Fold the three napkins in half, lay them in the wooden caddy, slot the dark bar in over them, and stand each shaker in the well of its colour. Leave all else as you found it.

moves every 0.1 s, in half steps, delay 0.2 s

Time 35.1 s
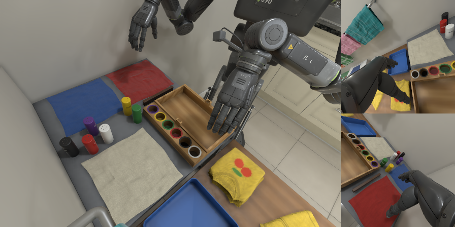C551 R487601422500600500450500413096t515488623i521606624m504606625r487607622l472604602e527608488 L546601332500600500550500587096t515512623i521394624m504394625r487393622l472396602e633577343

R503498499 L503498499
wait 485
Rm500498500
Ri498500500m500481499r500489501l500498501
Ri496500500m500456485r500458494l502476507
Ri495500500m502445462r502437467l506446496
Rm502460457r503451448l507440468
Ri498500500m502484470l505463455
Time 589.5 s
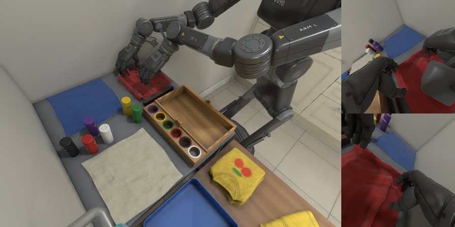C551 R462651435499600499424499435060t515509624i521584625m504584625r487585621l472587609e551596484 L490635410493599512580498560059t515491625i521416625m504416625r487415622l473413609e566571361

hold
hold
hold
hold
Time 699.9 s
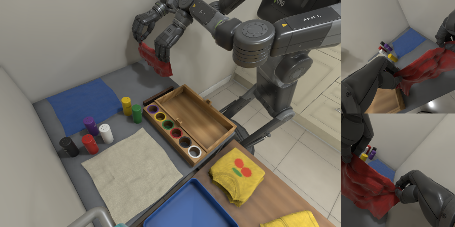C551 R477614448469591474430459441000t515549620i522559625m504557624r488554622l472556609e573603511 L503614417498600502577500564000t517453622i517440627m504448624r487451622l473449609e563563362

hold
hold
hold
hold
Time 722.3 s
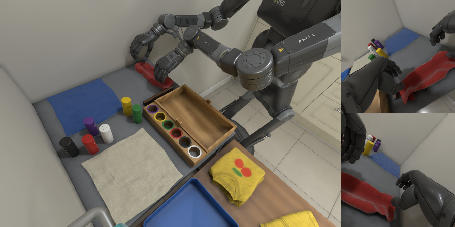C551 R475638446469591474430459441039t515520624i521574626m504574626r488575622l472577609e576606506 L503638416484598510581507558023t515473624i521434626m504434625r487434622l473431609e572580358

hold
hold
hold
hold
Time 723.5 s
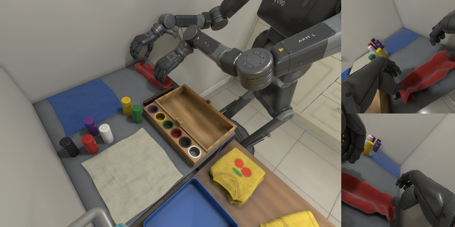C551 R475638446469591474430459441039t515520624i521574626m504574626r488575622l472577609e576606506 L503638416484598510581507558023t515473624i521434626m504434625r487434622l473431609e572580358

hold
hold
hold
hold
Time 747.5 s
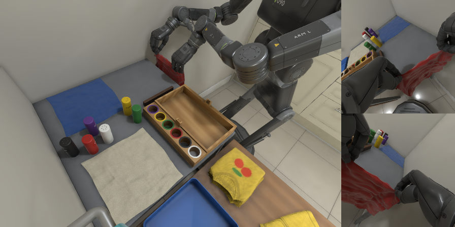C551 R496638464479596482427472438000t513545622i518556625m504552624r488549622l472551609e593604519 L522638433499599517580491559000t516454622i517442626m504448624r487452622l473449609e571581366

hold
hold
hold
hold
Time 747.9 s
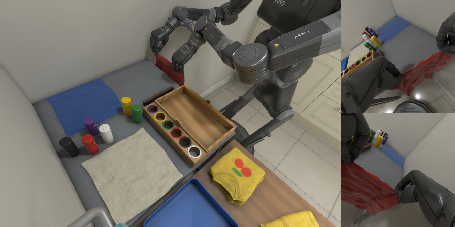C551 R496638464479596482427472438000t513545622i518556625m504552624r488549622l472551609e593604519 L522638433499599517580491559000t516454622i517442626m504448624r487452622l473449609e571581366

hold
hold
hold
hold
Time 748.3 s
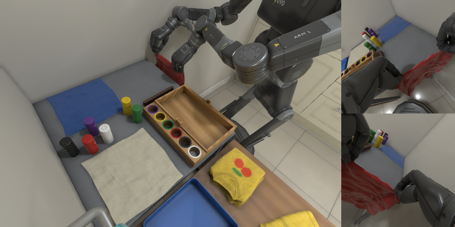C551 R496638464479596482427472438000t513545622i518556625m504552624r488549622l472551609e593604519 L522638433499599517580491559000t516454622i517442626m504448624r487452622l473449609e571581366

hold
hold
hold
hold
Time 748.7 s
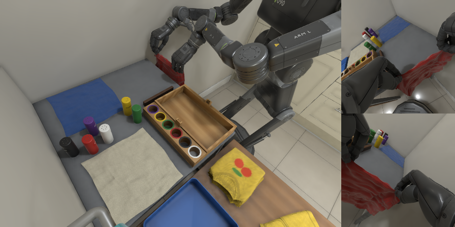C551 R496638464479596482427472438000t513545622i518556625m504552624r488549622l472551609e593604519 L522638433499599517580491559000t516454622i517442626m504448624r487452622l473449609e571581366

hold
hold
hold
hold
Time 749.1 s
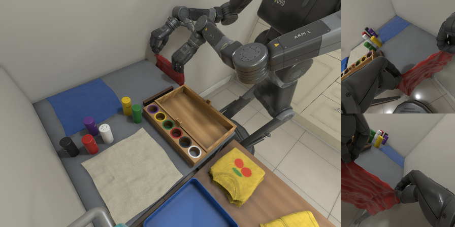C551 R496638464479596482427472438000t513545622i518556625m504552624r488549622l472551609e593604519 L522638433499599517580491559000t516454622i517442626m504448624r487452622l473449609e571581366

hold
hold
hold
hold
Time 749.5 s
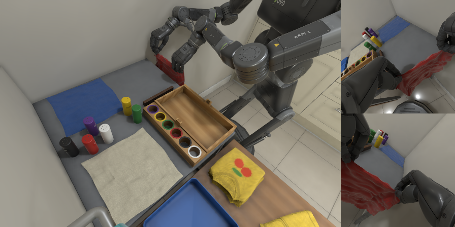C551 R496638464479596482427472438000t513545622i518556625m504552624r488549622l472551609e593604519 L522638433499599517580491559000t516454622i517442626m504448624r487452622l473449609e571581366

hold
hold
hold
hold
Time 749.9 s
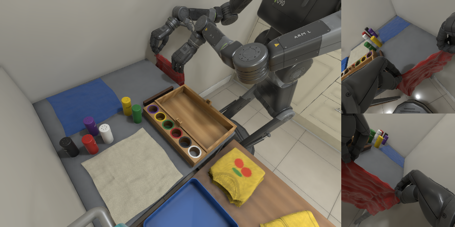C551 R496638464479596482427472438000t513545622i518556625m504552624r488549622l472551609e593604519 L522638433499599517580491559000t516454622i517442626m504448624r487452622l473449609e571581366

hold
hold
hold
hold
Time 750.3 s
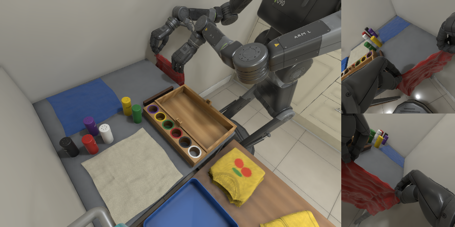C551 R496638464479596482427472438000t513545622i518556625m504552624r488549622l472551609e593604519 L522638433499599517580491559000t516454622i517442626m504448624r487452622l473449609e571581366

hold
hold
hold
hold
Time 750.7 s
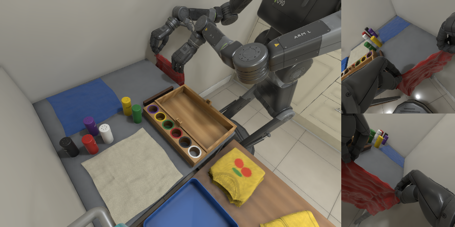C551 R496638464479596482427472438000t513545622i518556625m504552624r488549622l472551609e593604519 L522638433499599517580491559000t516454622i517442626m504448624r487452622l473449609e571581366

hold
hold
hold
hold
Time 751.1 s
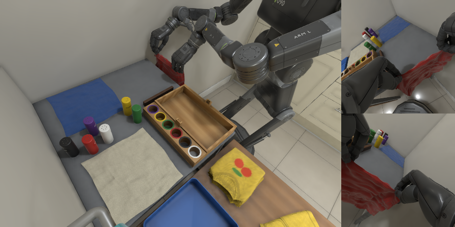C551 R496638464479596482427472438000t513545622i518556625m504552624r488549622l472551609e593604519 L522638433499599517580491559000t516454622i517442626m504448624r487452622l473449609e571581366

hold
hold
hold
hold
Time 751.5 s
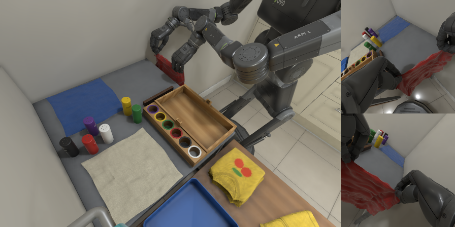C551 R496638464479596482427472438000t513545622i518556625m504552624r488549622l472551609e593604519 L522638433499599517580491559000t516454622i517442626m504448624r487452622l473449609e571581366

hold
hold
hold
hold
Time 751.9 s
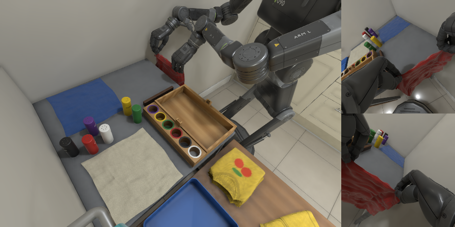C551 R496638464479596482427472438000t513545622i518556625m504552624r488549622l472551609e593604519 L522638433499599517580491559000t516454622i517442626m504448624r487452622l473449609e571581366

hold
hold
R498502496 L499502494
R494506494 L495508492e506510502
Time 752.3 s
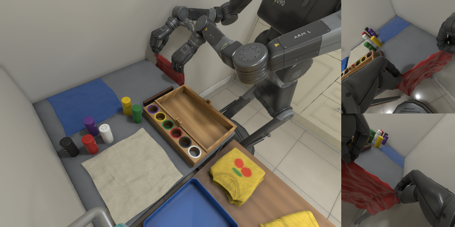C551 R496638464479596482427472438000t513545622i518556625m504552624r488549622l472551609e593604519 L522638433499599517580491559000t516454622i517442626m504448624r487452622l473449609e571581366

R490510489 L492512490e511516502
R487510487501500498500 L490514489e512518500
R485512486 L488514485
R484514485 L486516484
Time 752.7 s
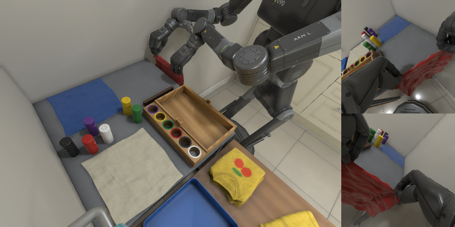C551 R494640463479596482427472438000t513545622i518556625m504552624r488549622l472551609e592605518 L521640432499599516580491559000t516454622i517442626m504448624r487452622l473449609e572582365

R483516482 L485516483502498501500
R481514481 L483516482
R480512480503500499500 L482514479502500501500
R476508478 L480510480
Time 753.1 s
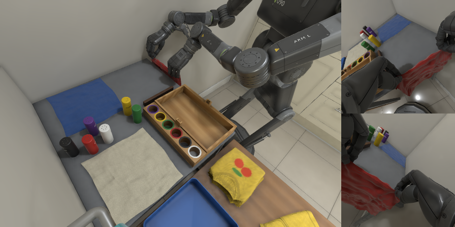C551 R491644460480596482427473438000t513546622i518556625m504552624r488549622l472551609e589606515 L517644429498599517580491559000t516454622i517442626m504448624r487452622l473449609e573584365

R475506477 L477506476502500501500
R473504476 L474504474
R470502473 L472502473501500503500
R469500471501500498500 L471502472501500503500
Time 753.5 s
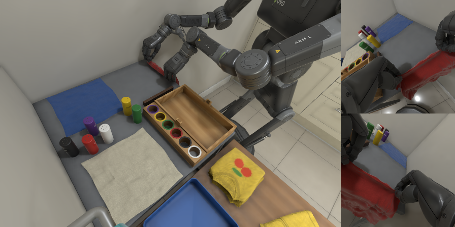C551 R486646455481597483426474437000t513546622i518556625m504552624r488549622l472551609e584607510 L513646425498598518580491559000t516454622i517442626m504448624r487452622l473449609e574584363

R467500470 L470502469
R466500468 L468500468503500502500
R466500468 L468500468e493488488
R466500468 L466500468
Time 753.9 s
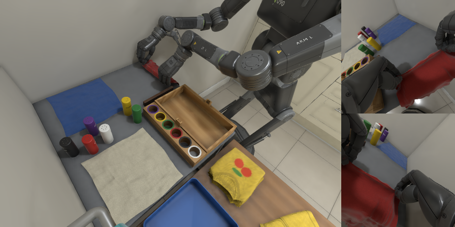C551 R479647450482597484426475437000t513546622i518556625m504552624r488549622l472551609e577607504 L506647419497598518580491559000t516454622i517442626m504448624r487452622l473449609e573583361

R464500467 L465500466502498501500
R465500466 L467500467
R464498467503500499500 L468500468502500501500e492484495
R467498470 L469500471501500503500e490482496
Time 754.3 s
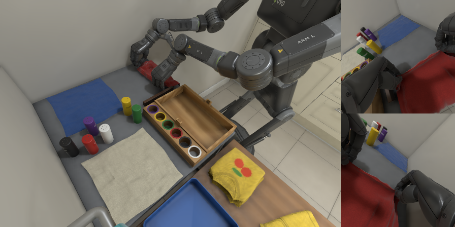C551 R471648443482597484426475437000t513546622i518556625m504552624r488549622l472551609e570606498 L499648413496598520580491559000t516454622i517442626m504448624r487452622l473449609e572581359

R467498470 L467500470501500503500
R469498471 L469500471
R469498471 L472500470502500501500
R471498472 L472500473
